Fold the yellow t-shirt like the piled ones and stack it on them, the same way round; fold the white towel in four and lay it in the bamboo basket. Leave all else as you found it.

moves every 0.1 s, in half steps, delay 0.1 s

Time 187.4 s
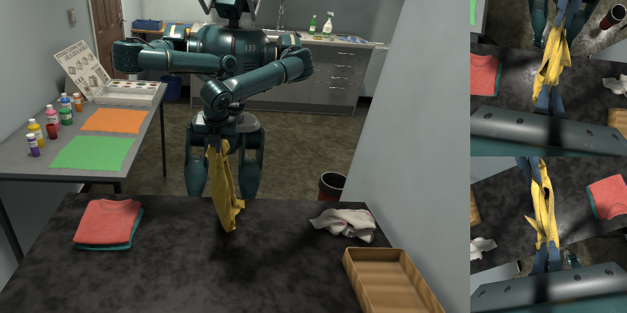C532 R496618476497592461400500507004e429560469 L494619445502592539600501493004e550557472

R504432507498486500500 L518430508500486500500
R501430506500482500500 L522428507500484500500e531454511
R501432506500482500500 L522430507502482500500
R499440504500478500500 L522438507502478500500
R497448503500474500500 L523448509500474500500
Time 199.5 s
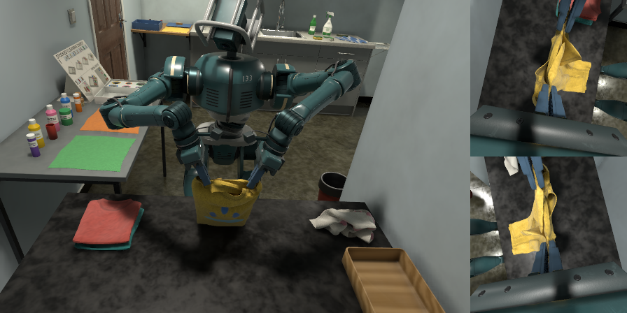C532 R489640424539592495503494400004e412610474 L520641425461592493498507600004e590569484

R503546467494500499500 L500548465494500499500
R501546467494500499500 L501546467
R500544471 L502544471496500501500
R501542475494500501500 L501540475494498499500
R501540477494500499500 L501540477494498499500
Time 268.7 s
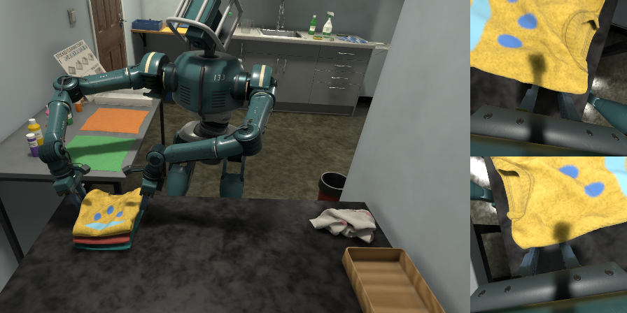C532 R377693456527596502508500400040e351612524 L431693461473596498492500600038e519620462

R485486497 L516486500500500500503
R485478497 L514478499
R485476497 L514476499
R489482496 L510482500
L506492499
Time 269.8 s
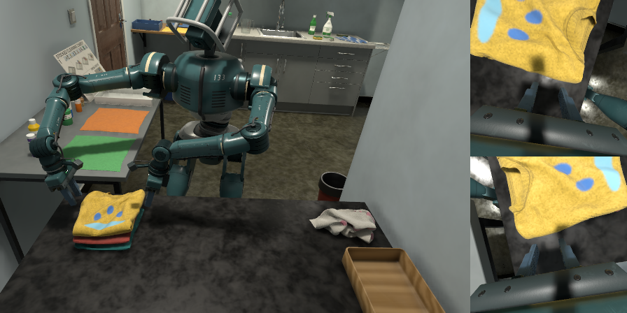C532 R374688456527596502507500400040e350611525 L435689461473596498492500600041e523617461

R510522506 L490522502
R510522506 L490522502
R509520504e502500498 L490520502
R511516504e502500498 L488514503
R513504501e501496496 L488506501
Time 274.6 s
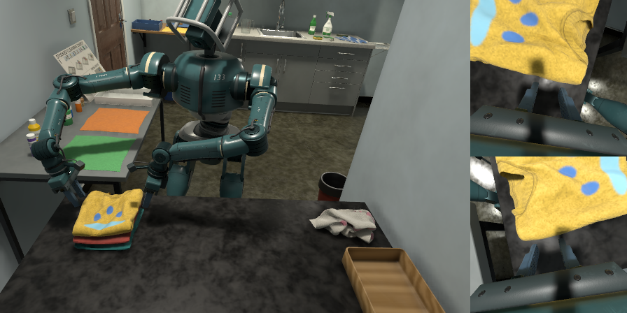C532 R375689457531595502508500400040e350611525 L433689461469595498492500600040e523619461

R497466497 L503466497e507474494
R495466497 L503466497
R497464495500500500503 L503464495500500500503
R505456493498500498500 L496456493496500501500
R514448489495498497504 L489448486494500501504
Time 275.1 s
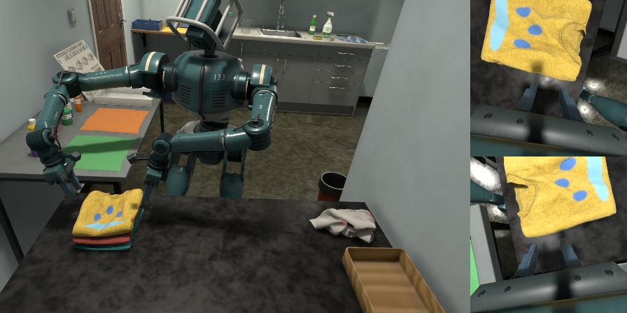C532 R375678455531595501507499400043e349608527 L434679460469595497492501600043e525611460

R517446486495500497500 L486444485494500501500
R517446486495500497503 L486446483494500501503
R517446486495500497500e498480502 L486446483493500504500
R515448486493500495500 L486448485493500504500
R510468491 L492466492
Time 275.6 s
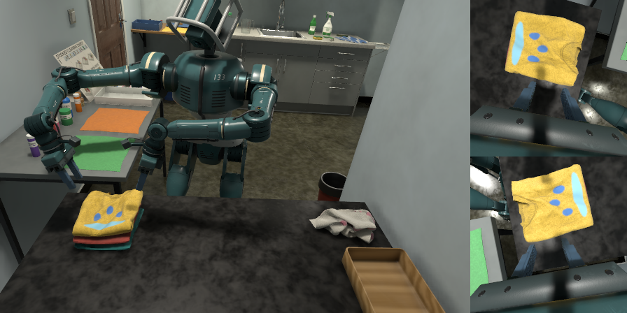C532 R379664451534594496508493401050e349604527 L430664455467594491492507599050e524604459

R503488497 L495488497
hold
R500500500
hold
B500503502
B499508504
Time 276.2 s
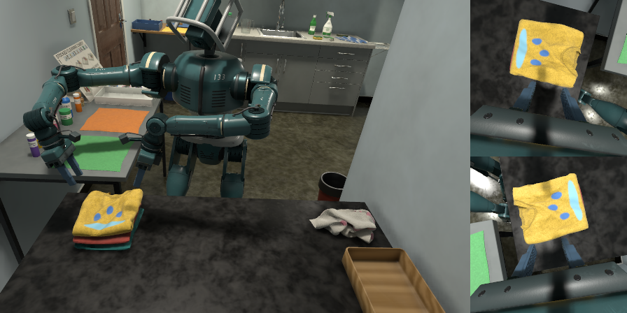C532 R380662451535594496507493401050e349603527 L430663455467594491492507599050e523603459

B498514507
B498519510
B498524513
B497529515
B496532517
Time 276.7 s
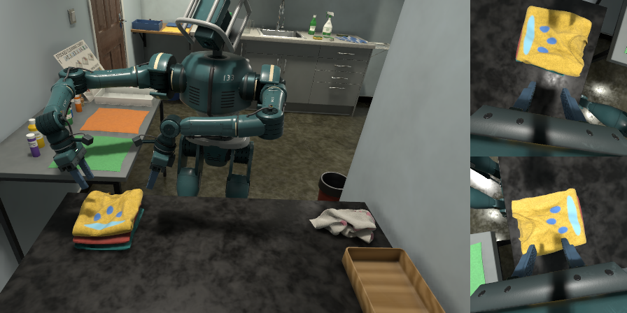C532 R393663447535594497511493401050e358603523 L443663453467594489489507599050e534603460

B496535518
B496536519
B496537519
B496537520
B496536519
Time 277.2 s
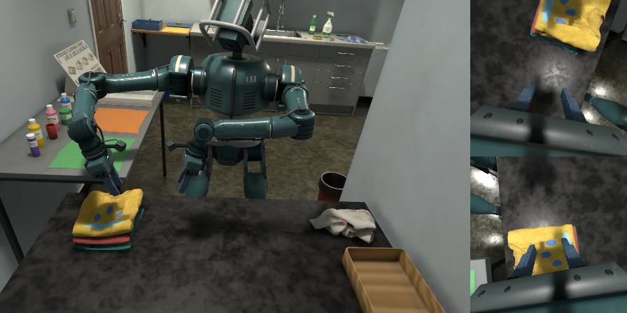C532 R422663441535594500518493402050e383603513 L472663450468594487481507598050e564603464

B496534518
B496531516
B496528515
B497524513
B498519510
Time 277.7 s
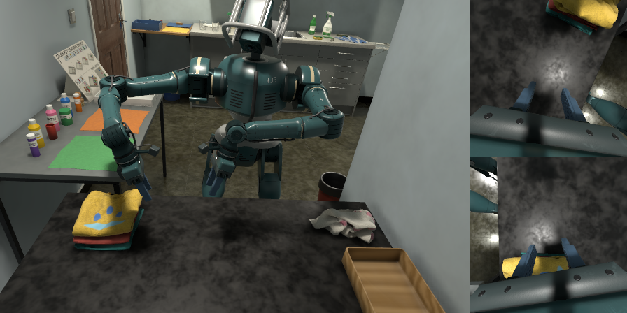C532 R444662437535594502524493403050e399603508 L492663449468594485476507597050e582603468

B499513507
B499507504
hold
hold
hold
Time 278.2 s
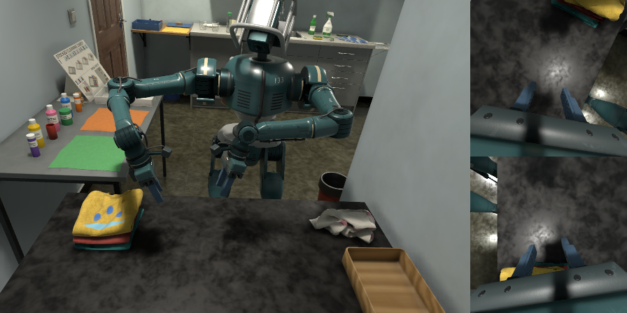C532 R451662437535594502525493404050e407603506 L499663449469594485474507596050e590603471

hold
hold
R501492506505514503500 L512494499502502500500
R500484510507526505500 L522488497504506499500
R501480512508532506500 L528484496503508497500
R503480512510534506500 L528484496503508497500
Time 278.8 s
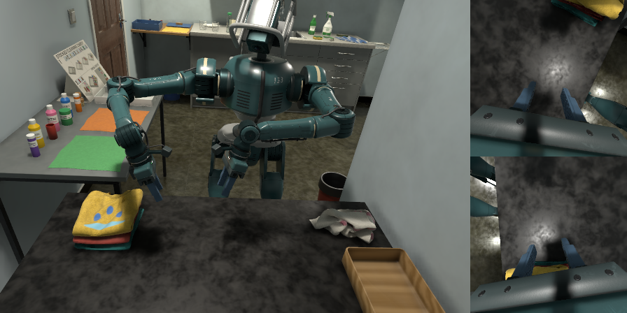C532 R450660438533594501514496401050e406602507 L502661449469594487477506597050e593602471

R503480512510534506500 L527484494503506497500
R501482512509532504497 L527484494504506499500
R501482514509532504500 L526484496503506497500
R503480514510532506500 L526486496503508497500
R503480512510534506500 L526486496503508497500
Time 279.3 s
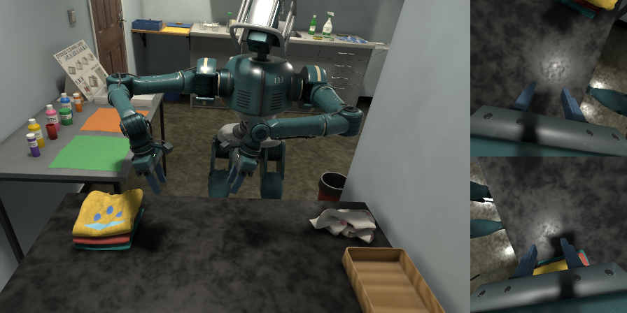C532 R451656441529596500486504401047e405601509 L508658448470595491482503598050e598601471

R501480512510534506500 L528486496504506499500
R501480512510532506500 L528484496506506499500
R501482514510532506500 L528484496503508497500
R501482514510532506500 L528484496503508497500
R503482514510532506500 L528484496503506497500
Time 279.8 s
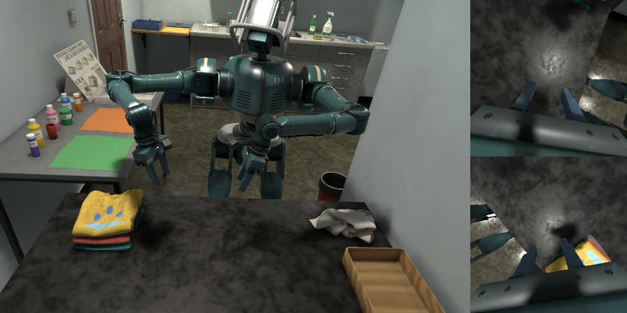C532 R452650444523597500454511412047e404599511 L516653446472596497490500599050e604599472

R517484512507532505500 L534486498503504497500
R531488511505532505500 L541486499502502498500
R540490511505532505500e509484486 L544484502499502496500
R540490511505532505500e511482483 L544484502499502496500
R540490511505532505500e509492484 L544484502
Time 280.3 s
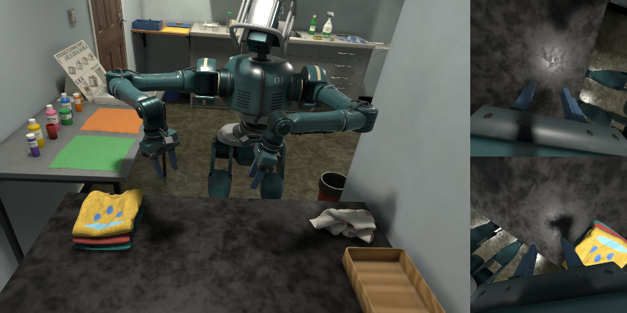C532 R458646447518598500430512430047e405596508 L526649446474597499493499600050e611597474

R538492512505532505497e514494478 L543484500501502496500
R540492511505530505500 L541484501
R538490512505530505500 L541486501499502496500
R540488511503532505500 L544484502
R540490511503532505500 L544484502499500496500
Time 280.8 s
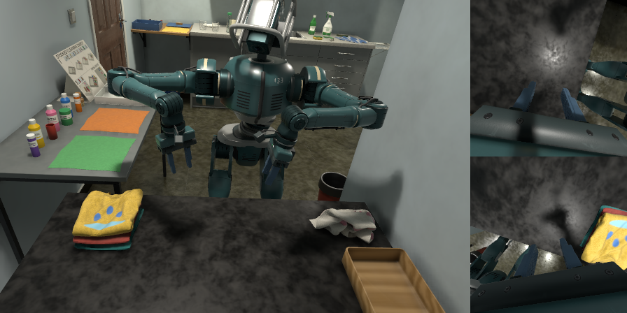C532 R468644450513599500412511453044e409594503 L537645446477597499494500600050e620595478

R538492512505532505500 L544484502501502496500
R535492510505530505500 L539486501
R522494507503518503500 L527492500
L510496500
R500500500
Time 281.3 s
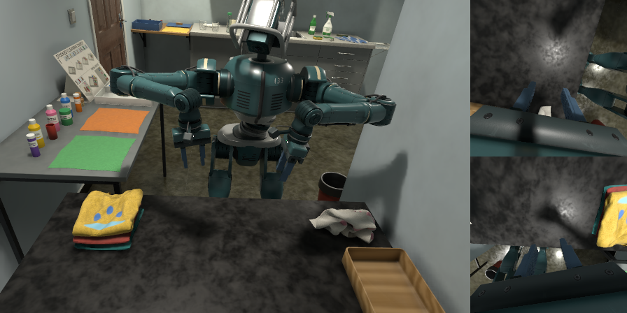C532 R477642453508600500404508474044e412592498 L547642447479598500495499600050e626594481

hold
hold
hold
R538508506498502502500 L531496499500500498500
R576514509495504503500 L562490500499500496500e541490526
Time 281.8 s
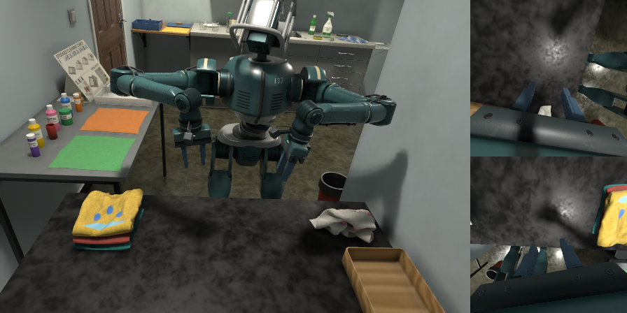C532 R477642452509600500404508474044e412592498 L547642447479598500495499600050e625594481

R597516513493506504500 L580488500499502496500e551490534
R595516513493506504500 L578488501501502496500e546496532
R591518514493506504500 L574488500501502496500e542496533
R593518514493504504500 L574488500
R593518514493504504500 L576490501499502496500
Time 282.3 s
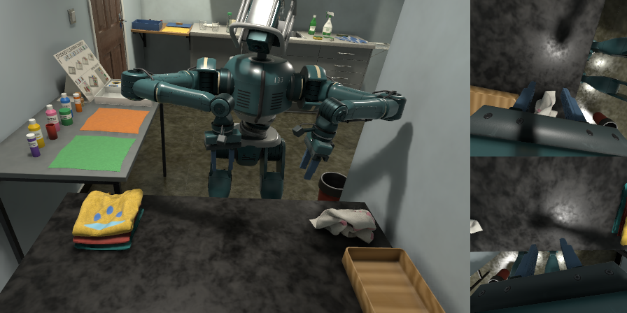C532 R504647456504600492402502479044e430589482 L569638446483598500497500600050e639592490

R593516514493506504500 L576488501
R593516512493506504500 L576488499501500494500
R593518512493504504500e596490464 L576488499
R591526512491500498500 L569492499499502496500
R589532513490496494500 L564496500499502496500
